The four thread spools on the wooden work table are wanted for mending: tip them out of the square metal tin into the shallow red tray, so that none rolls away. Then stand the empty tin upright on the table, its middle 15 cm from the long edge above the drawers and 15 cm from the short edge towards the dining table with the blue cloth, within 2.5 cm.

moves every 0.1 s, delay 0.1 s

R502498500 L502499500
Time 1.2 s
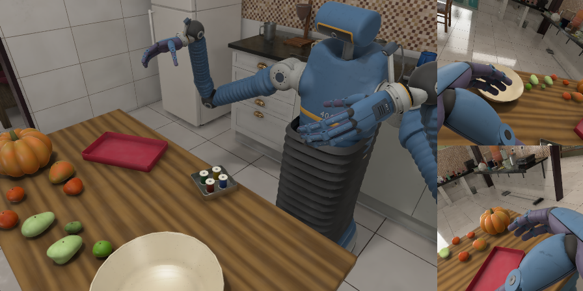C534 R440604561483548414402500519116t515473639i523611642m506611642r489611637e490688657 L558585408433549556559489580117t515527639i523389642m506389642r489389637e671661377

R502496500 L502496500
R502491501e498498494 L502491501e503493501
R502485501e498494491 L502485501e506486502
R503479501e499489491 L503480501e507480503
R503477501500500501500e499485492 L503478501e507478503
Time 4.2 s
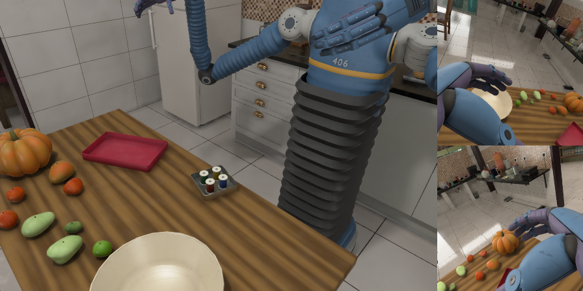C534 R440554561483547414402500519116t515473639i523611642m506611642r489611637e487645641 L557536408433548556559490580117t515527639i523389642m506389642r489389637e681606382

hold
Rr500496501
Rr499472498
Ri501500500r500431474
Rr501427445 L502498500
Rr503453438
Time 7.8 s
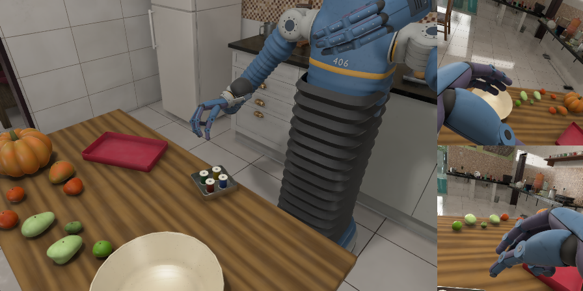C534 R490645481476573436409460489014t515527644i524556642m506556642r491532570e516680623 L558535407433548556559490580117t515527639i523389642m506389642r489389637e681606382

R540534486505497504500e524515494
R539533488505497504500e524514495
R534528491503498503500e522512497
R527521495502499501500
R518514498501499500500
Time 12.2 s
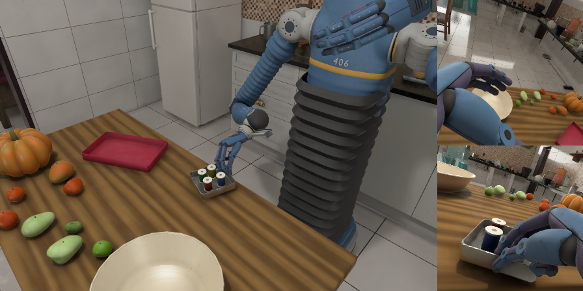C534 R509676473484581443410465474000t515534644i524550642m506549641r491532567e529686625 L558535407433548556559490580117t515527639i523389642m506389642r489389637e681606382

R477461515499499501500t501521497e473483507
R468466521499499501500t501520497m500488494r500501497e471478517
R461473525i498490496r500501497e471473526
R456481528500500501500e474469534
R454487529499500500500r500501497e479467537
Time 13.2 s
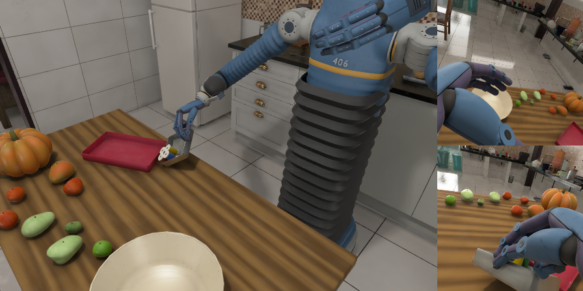C534 R469653496497580441405480478000t517538643i523547642m506547642r491535558e503658649 L558535407433548556559490580117t515527639i523389642m506389642r489389637e681606382

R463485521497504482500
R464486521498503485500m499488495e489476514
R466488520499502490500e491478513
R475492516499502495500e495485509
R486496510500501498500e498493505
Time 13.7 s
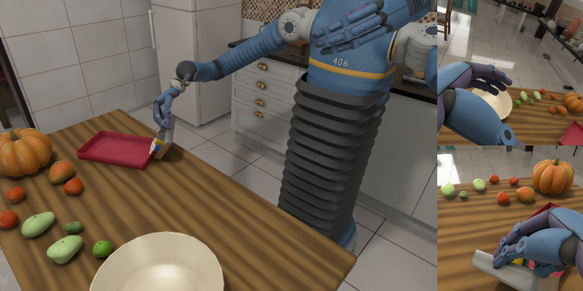C534 R450647507515576437401505484000t517538643i523547642m506547643r491536558e498646657 L558535407433548556559490580117t515527639i523389642m506389642r489389637e681606382

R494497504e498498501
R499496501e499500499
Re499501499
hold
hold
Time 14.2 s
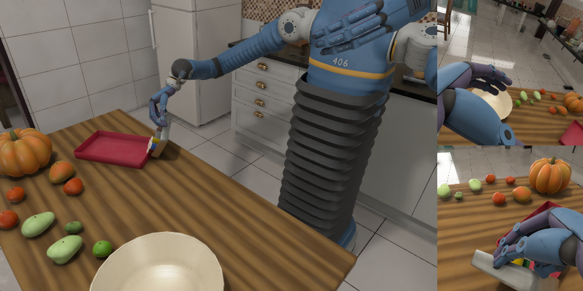C534 R448646508515576437401506484000t517538643i523547642m506547643r491536558e497643658 L558535407433548556559490580117t515527639i523389642m506389642r489389637e681606382

R503498500500500500500
R505498499
R508499496
R511499493
R512500488
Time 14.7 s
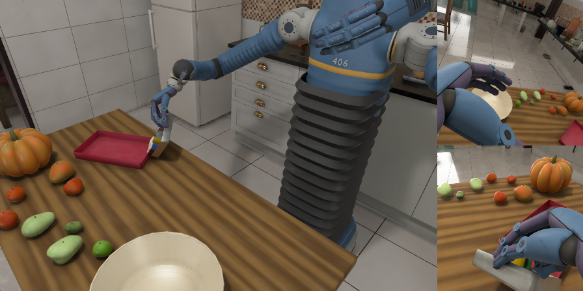C534 R450647507515576437401507484000t517538643i523547642m506547643r491536558e497644658 L558535407433549556559490580117t515527639i523389642m506389642r489389637e681606382

R511501483500500501500t500520497i498490496r500499500
R510502480500500502500
R510503479500500504500
R509504479499501505500t500517498i497492497m500491495r500500501
R509504479499501505500
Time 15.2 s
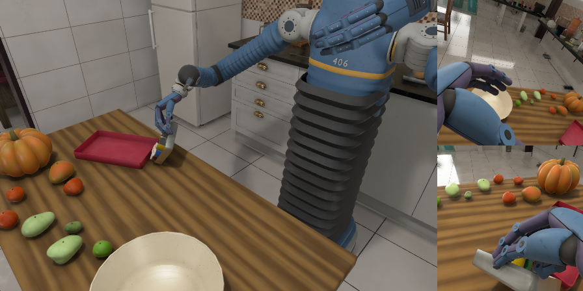C534 R454649497512576437401503484000t517538643i524546642m506546643r491535558e496651649 L558535407433549556559490580117t515527639i523389642m506389642r489389637e681606382

R509503479499501506500t500518497i497491496r500499501
R509503479499501507500t500523496i497489495m499489494e502515478
R511504480500501509500
R512505482500501511500t500520497i497491496m498490495r500501499
R514505487499501511500
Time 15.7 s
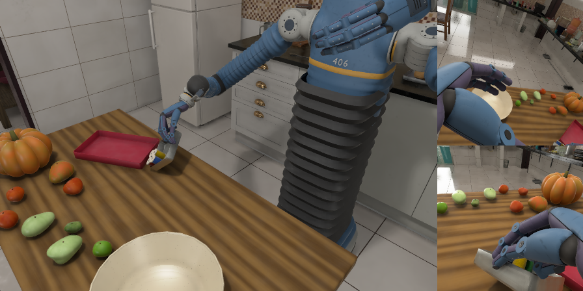C534 R459652486501577436402490486000t517538643i525545642m507546643r491535559e498659638 L558535407433548556559490580117t515527639i523389642m506389642r489389637e681606382

R514504492499501510500
R511503497499501508500
R507502500499501505500
R503501501
R501499501500500501500
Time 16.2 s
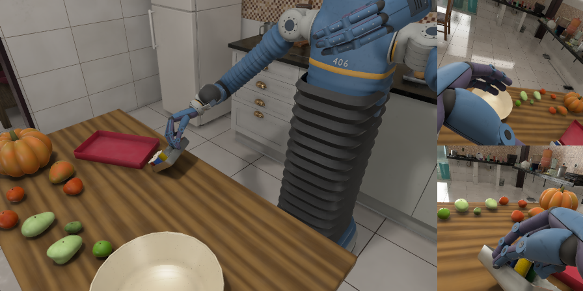C534 R463655482489575435404475488000t517539644i525546642m505545642r491536558e504667634 L558535407433548556559490580117t515527639i523389642m506389642r489389637e681606382

hold
hold
R503500500501500502500
R505502499501501504500
R509506497502501507500
R514509495503502511500e509511493
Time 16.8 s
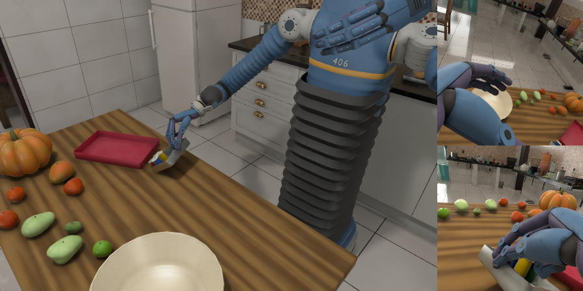C534 R464656482486575436405472488000t517539644i525546642m505545642r491536558e505668634 L558535407433548556559490580117t515527639i523389642m506389642r489389637e681606382

R516511494504502513500e512513491
R515513494504502513500e514514491
R514514494504502513500e516515492
R514515495504502514500e516514492
R513515495504502514500e515514493
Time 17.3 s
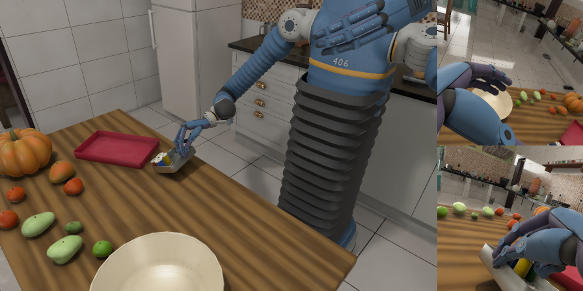C534 R470663479467574442413453489000t517539644i525546643m505544642r491536558e512674630 L558535407433548556559490580117t515527639i523389642m506389642r489389637e681606382

R511516495504502514500e515513493
R510517495503503513500e515512493
R510517495503503513500
R509518496504502513500
R508517496504502513500
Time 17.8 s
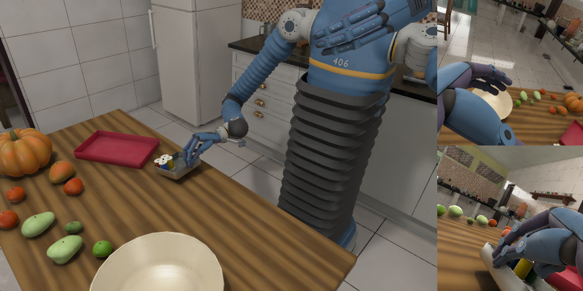C534 R475672476446567449427433489000t517539644i525546643m505544642r491536558e520681627 L558535407433548556559490580117t515527639i523389642m506389642r489389637e681606382

R505514497503502511500
R504511498502501508500
R502507499501500505500
R502504500501500503500
R501502501
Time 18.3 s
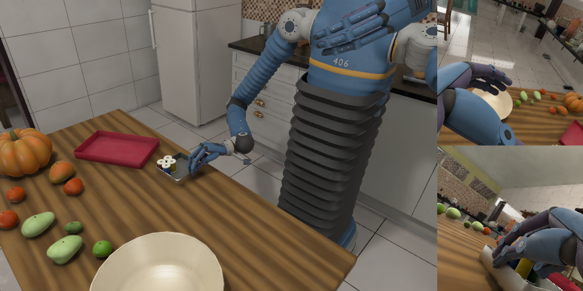C534 R477679475434559453440421487000t517539644i525546643m505544642r491536558e525684626 L558535407433548556559490580117t515527639i523389642m506389642r489389637e681606382

Rt499516497i497491496m501493495r500499501
Rt499514498i497492496m501493496
Rt499512498m501494496r500499502
R500498501500500500500t498511498i497493497m500494497
Rt498512498i497491496
R500499501
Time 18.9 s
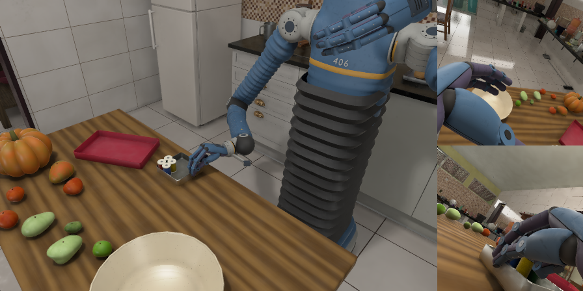C534 R477679475433558454441420486000t518539643i525547643m506545642r491535560e525684625 L558535407433548556559490580117t515527639i523389642m506389642r489389637e681606382

Rt498510499i497493497m500495497r500499501
R500498501
hold
Rt498515498i497491496m499493496r500500501
Rt498517497i497490496r500501500
Rm499492496r500501499
Rt498512497i498493496m500495496r500501500
Rt497500499i499501498m500502498r500498504
Rt496488501i501509500m501510500r500499507
Rt496484501i500511501m500512501r500499507
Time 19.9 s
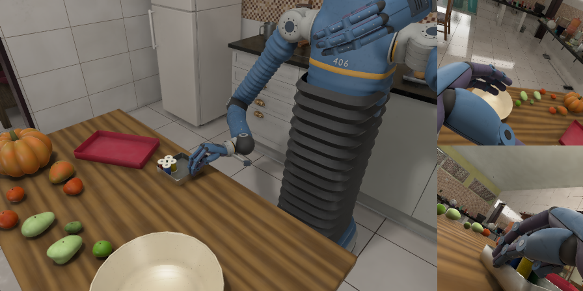C534 R477679474433558454441421486000t518540643i525548642m506545642r491534562e525685625 L558535407433548556559490580117t515527639i523389642m506389642r489389637e681606382

Rt496483501i500508501m501511501r500498506
Rt497489500i499504500m500507500
Rt499497500m500501500r500499502
Rt500501500i499500500m500499500
Ri499499500m500498500
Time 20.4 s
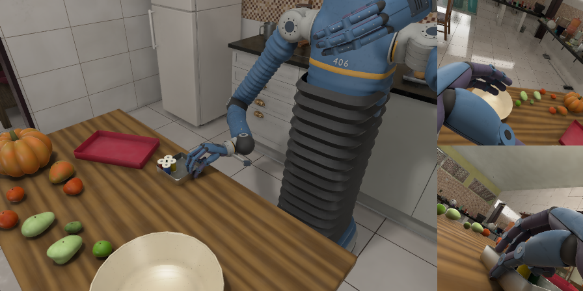C534 R477679475433558454441420486021t513523644i525558643m506559642r491531571e525685625 L558535407433548556559490580117t515527639i523389642m506389642r489389637e681606382

Rt501502500
R500497501t501502500
R500494501
R500485502500499499500
R499475502500498497500
R498471505500494494500e481487507
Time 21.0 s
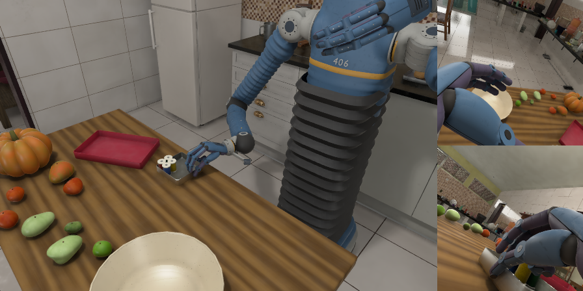C534 R477677475434558453441421486017t514526644i524558643m506557642r491532571e524684625 L558535407433548556559490580117t515527639i523389642m506389642r489389637e681606382

R497472510499491490500e473478518
R496478517499489488500
R496486523499488487500
R495492526499487487500
R495496527499488488500
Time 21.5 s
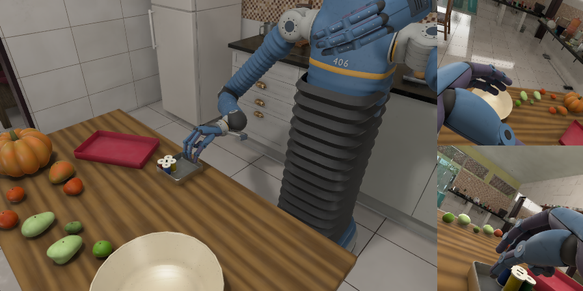C534 R476666480453568444430432476017t515526644i524558643m506557642r491532571e512672637 L558535407433548556559490580117t515527639i523389642m506389642r489389637e681606382

R495499527500488488500
R496500527500488487500e475444543
R496499527500489488500
R496499527500490489500
R497499523500493492500
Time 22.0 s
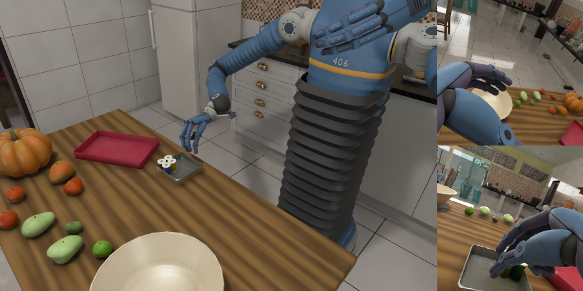C534 R475666494484575436424449460017t515526644i524558643m506557642r491532571e500644661 L558535407433548556559490580117t515527639i523389642m506389642r489389637e681606382

R499499516500496496500
R501499508
R501499503
hold
hold
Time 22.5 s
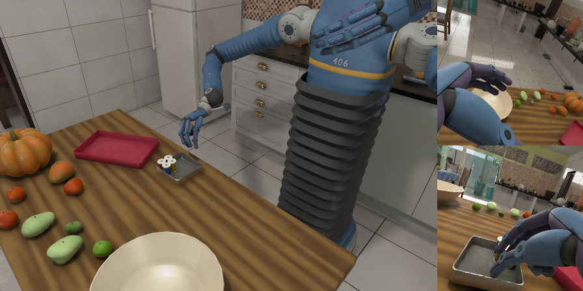C534 R475666501494576435423455454017t515526644i524558643m506557642r491532571e497631670 L558535407433548556559490580117t515527639i523389642m506389642r489389637e681606382

hold
hold
hold
R502498500
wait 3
R499501498501499499500
R496506495502499498500
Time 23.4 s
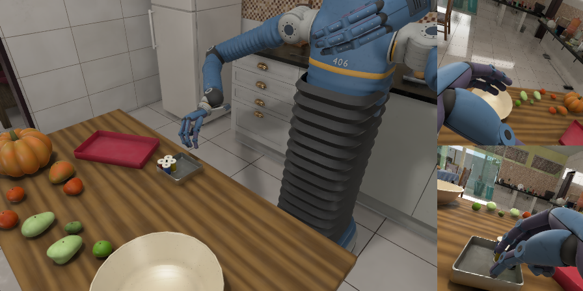C534 R475666501494576435423455454017t515526644i524558643m506557642r491532571e497631670 L558535407433548556559490580117t515527639i523389642m506389642r489389637e681606382

R494513493504498497500
R496519493504497496500
R498520496503497497500
R501518500e500505496
R501514501
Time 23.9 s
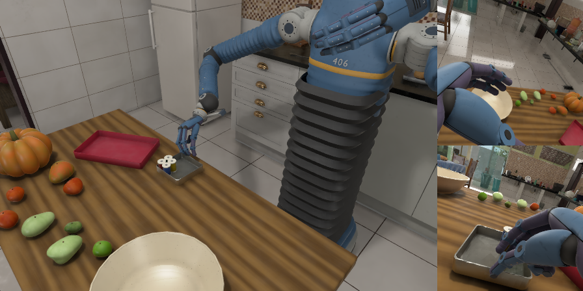C534 R473675498501580440423462449017t515526644i524558643m506557642r491532571e494631665 L557535407433549556559489580117t515527639i523389642m506389642r489389637e681606382

R502512501
R501508500
R501504500
R501501500
hold
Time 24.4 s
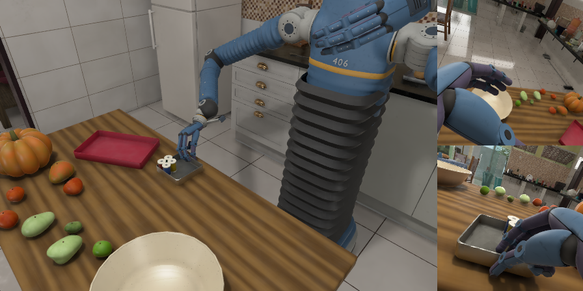C534 R473681499501580440423462448017t515526644i524558643m506557642r491532571e496634665 L558535407433548556559490580117t515527639i523389642m506389642r489389637e681606382

hold
R501498501501500499500t500502500i500497500m500498500
Rt500505500i500494500m500495500
R500499500501500499500i500494500m500495500
R500499500501499499500t500505500i500494500m500495500
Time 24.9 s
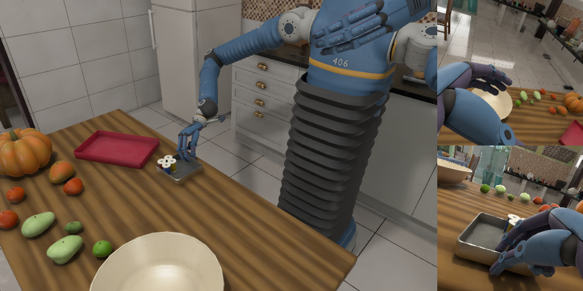C534 R473681499502580440423463448012t515528644i524555643m506555642r491532571e495634665 L558535407433548556559490580117t515527639i523389642m506389642r489389637e681606382

Rt500504500i500494500m500495500
Rt500504499i500494499m500495500
Rt500498500i500498499m500494500
Rt501507500i498495498m500497498r500500499
Rt501517499i497492496m499494496r500500496
